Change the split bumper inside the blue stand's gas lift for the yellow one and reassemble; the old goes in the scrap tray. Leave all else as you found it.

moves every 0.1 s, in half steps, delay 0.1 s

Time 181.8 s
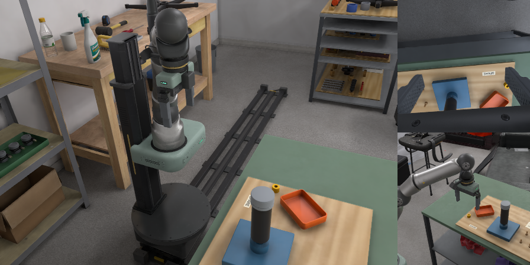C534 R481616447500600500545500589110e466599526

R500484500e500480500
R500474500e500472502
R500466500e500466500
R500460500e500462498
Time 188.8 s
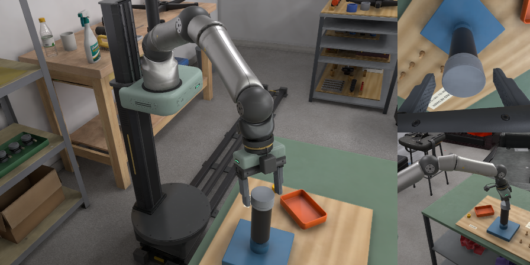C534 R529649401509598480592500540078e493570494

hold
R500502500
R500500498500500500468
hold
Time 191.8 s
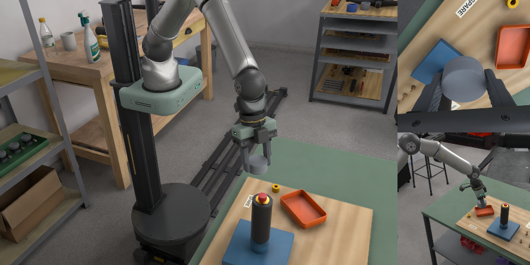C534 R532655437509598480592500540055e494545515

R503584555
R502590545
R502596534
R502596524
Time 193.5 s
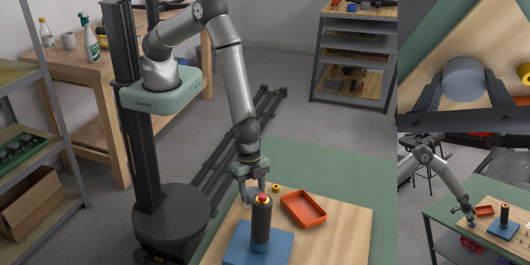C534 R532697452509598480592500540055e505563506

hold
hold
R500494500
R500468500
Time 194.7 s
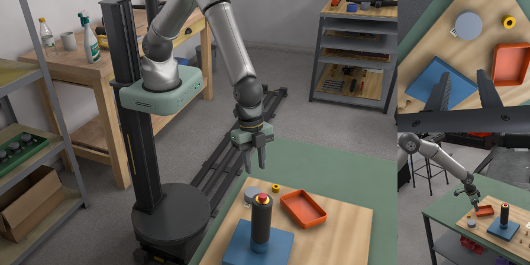C534 R532660442509597480592500540035e497545516

R496430415
R495442407
R495454400
R496468396
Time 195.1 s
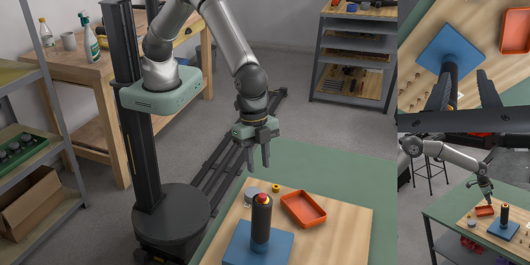C534 R531645423509598480592500540035e493548511

R496482396500500500500
R497500417
R497518443
R499530471
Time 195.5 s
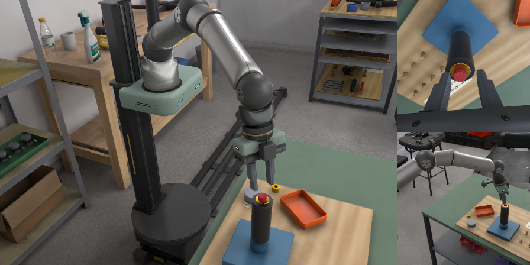C534 R530643403509598481592500540035e492564498

R500534490
R501522498
R500508500
hold
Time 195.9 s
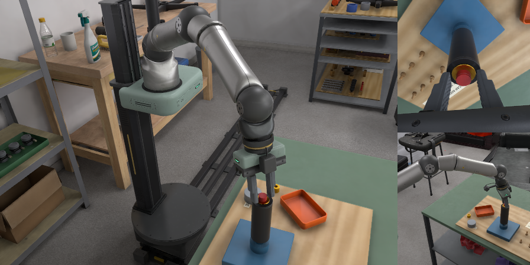C534 R529649401509598480592500540035e493570495

hold
hold
R500500500500500500476
hold
hold
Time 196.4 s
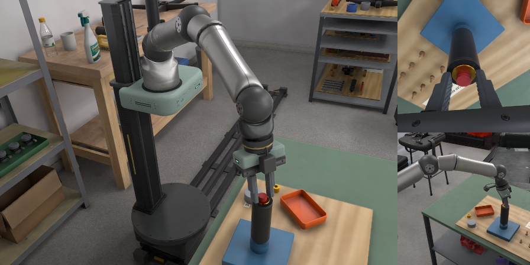C534 R529649401509598480592500540020e493570495

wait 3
R500494500
R500486500
R500478500
R500470500
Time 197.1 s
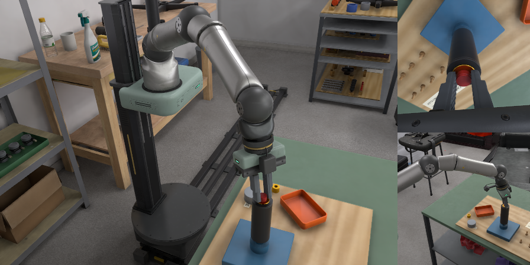C534 R529649401509598481592500540019e493570495

R500464500
R500458500
hold
hold
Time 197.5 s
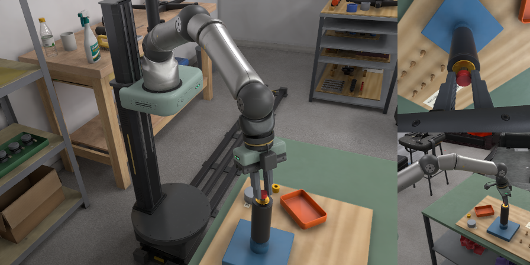C534 R529643401509597480592500540019e492569495

hold
hold
hold
hold
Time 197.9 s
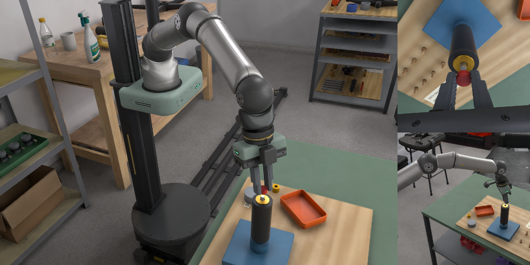C534 R529643401509597480592500540019e492568495

R500504502
R500506502
hold
hold
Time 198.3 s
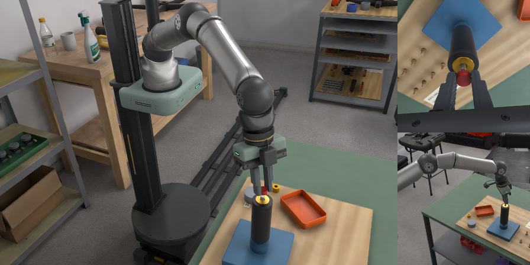C534 R529644401509598480592500540019e492568495

hold
R500492510
R502486526
R505488554
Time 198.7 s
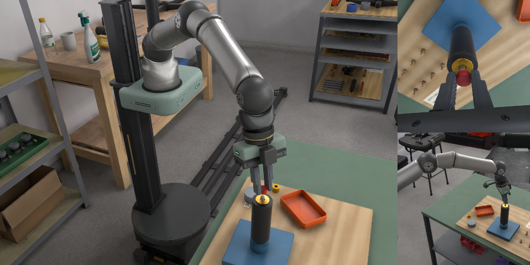C534 R530643403509598480592500540019e492567496

R506496579
R508506595
R507516601
R507528601
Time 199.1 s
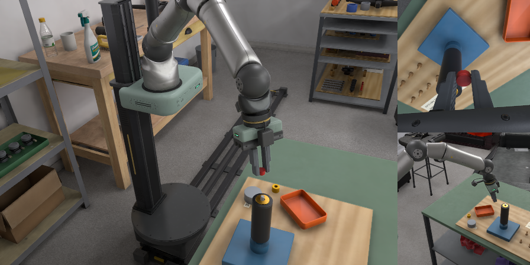C534 R531643420509597479592500540019e493552507

R509534599
R508542597
R507548593
R506556587
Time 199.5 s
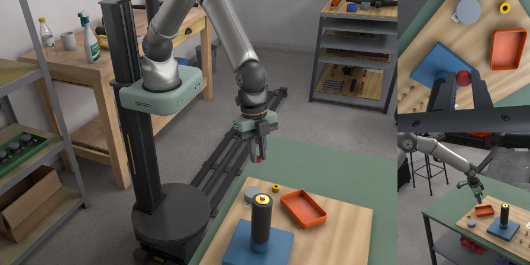C534 R533651442509597480592500540019e494542518

R507562581
R507570574
R506578568
R505586556
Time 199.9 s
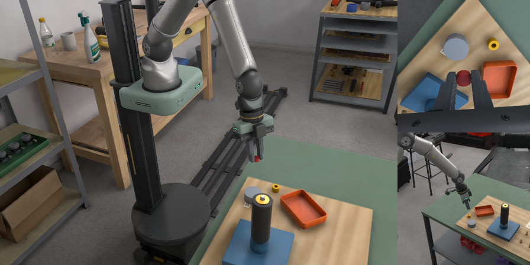C534 R534666459509598480592500540019e498541523

R503592547
R502596536
R502594526
R503578512
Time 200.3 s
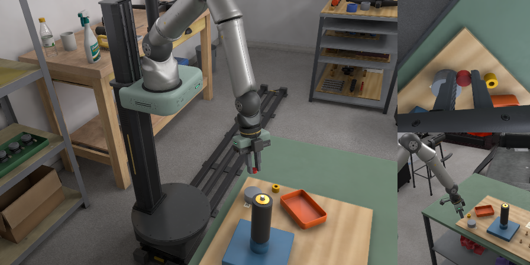C534 R535687469509598480592500540019e506549520

R501558504
R500536502
R500520502
R500510500
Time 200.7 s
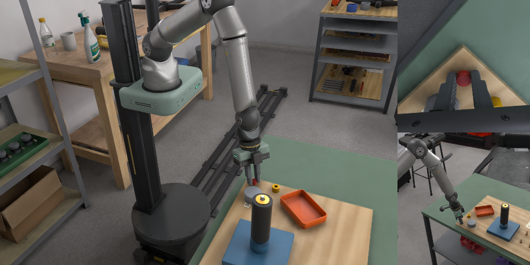C534 R535698470509598480592500540019e511558515

R500506500500500500515
hold
hold
hold
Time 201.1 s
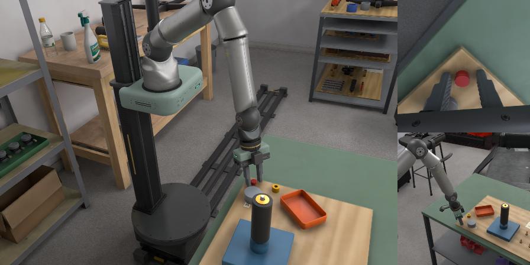C534 R536698470509598480592500540034e511559515

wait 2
R496488499
R496466499
R499434494
R500412490
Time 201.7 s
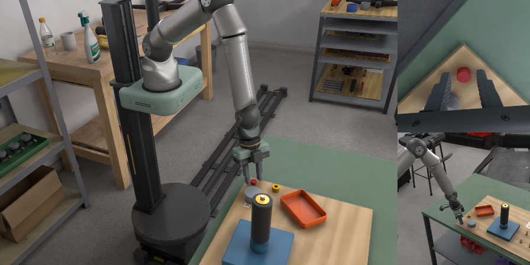C534 R535695470509598480592500540034e510556516

R499404478
R496404466500500502532
R497408451
R496414441
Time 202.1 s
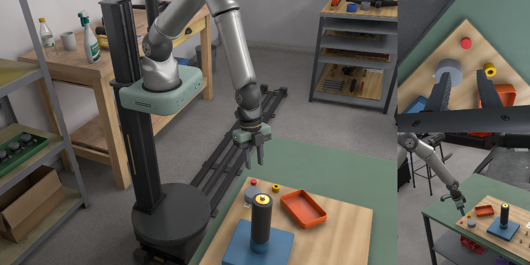C534 R535675466509598480592500540046e503544523

R494424430
R494432421
R493440415
R492448412
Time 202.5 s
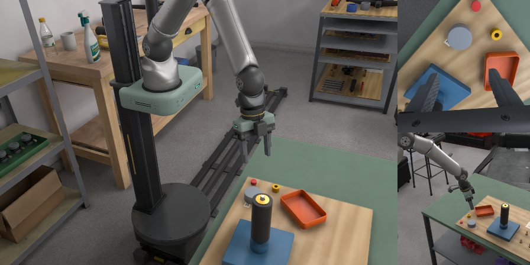C534 R534657451508598480592500540066e497540522

R492456405
R494462403
R493470401
R493476399
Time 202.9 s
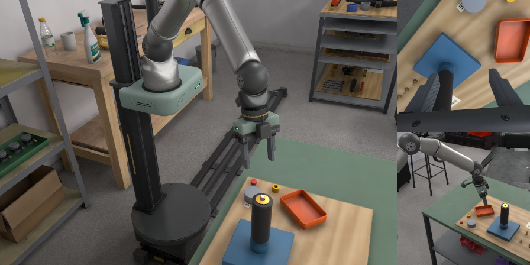C534 R532647430508598480592500540066e494546514

R492486397
R492494403500500498500
R494508423
R496520448
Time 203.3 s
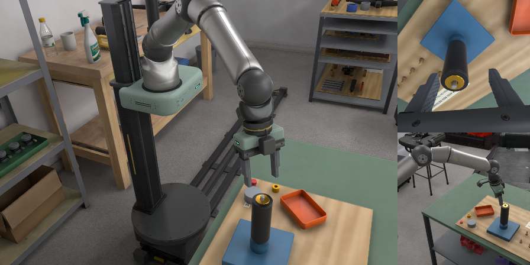C534 R530643408508598481592500540066e493561500

R500538473
R500554492
R500554500
R500542502
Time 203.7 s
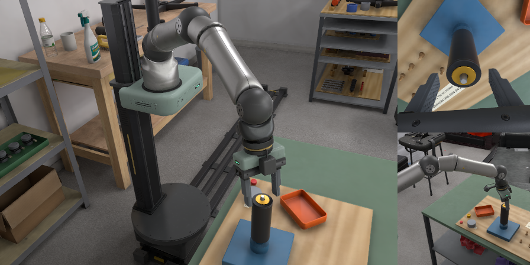C534 R529651401509598481592500540066e493571494

R500522500
R502508500
hold
R500500500
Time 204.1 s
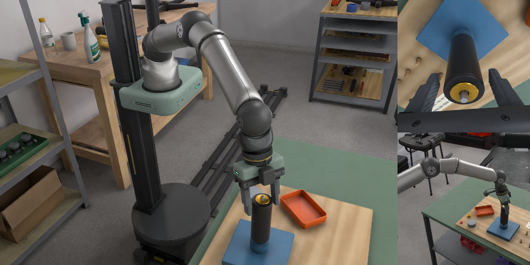C534 R529657401509598480592500540066e493573493

R500498500500500500476
hold
R500500500
hold
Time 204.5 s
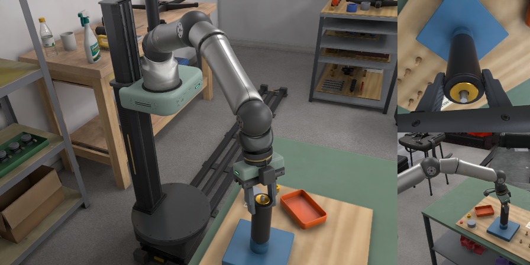C534 R529657401509598480592500540048e493573493

hold
hold
R500500500500500500490
hold
R500496500
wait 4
R500486500
R500474500
R500456500
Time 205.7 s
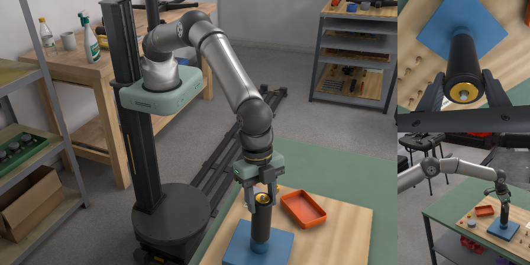C534 R529655401509598480592500540049e493573493

R500436500
R500416500
R500404500
R500400500
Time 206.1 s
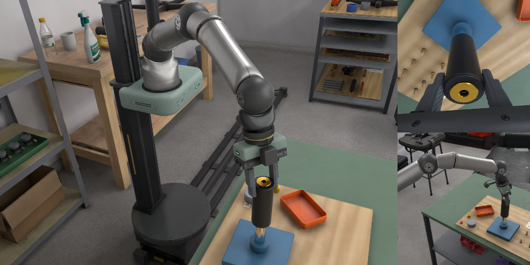C534 R530640401509598480592500540049e492568495

R500406500
R500422500
R500440502
R500458510
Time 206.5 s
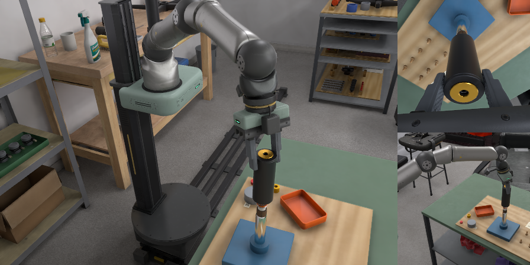C534 R530622401509598480592500540049e491565497

R499474521
R500492543
R502510561
R501528574
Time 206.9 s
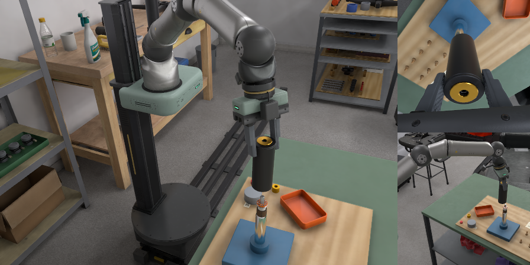C534 R530618408509598480592500540049e490557502

R498544572
R498552562
R500552551
R501552541
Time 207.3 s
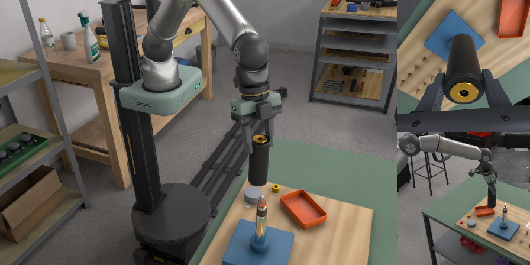C534 R530628422509598480592500540049e490544513

R502552534
R501552529
R498552525
R499552521
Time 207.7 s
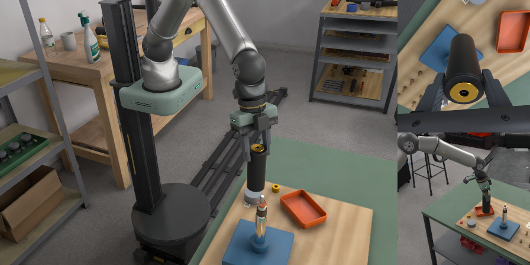C534 R530641430509598480592500540049e491543515

R500554518
R502554516
R501552514
R500550510
